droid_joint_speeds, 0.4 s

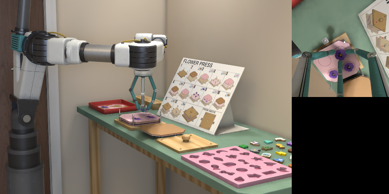R joints 95 52 -86 108 -91 93 -64, 493 -178 63, 0 0 -100, 50 -87 0, 33, tips 0 -23 200, 20 12 200, -20 11 200. Torso joints 257. Base. Camera -490 -1997 518, 47 86 -19, 88 -48 0

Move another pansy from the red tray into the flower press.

[-0.04, 0.00, -0.01, 0.00, -0.03, -0.03, 0.00, 0.80, 0.000, -0.006, 0.001, 0.007, 0.004, 0.002, -0.004, 0.001, 0.001, 0.000, 0.000, 0.000, 0.000]
